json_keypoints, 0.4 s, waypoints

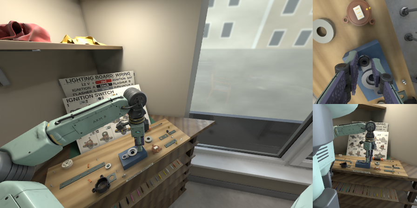R 579 -143 78, -1 1 -100, -94 33 1, 22. Base. Camera 236 -44 484, 77 -43 -47, -48 -87 0
{"arm": {"points": [579.3, -143.7, 197.7, 598.5, -149.8, 77.6, 558.7, -135.9, 77.9]}, "base": [0.0, 0.0, 0.000]}

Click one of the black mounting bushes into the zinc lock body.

{"arm": {"points": [577.5, -149.4, 201.0, 586.2, -151.9, 80.9, 567.2, -145.2, 81.1]}, "base": [-0.1, 0.1, 0.000]}
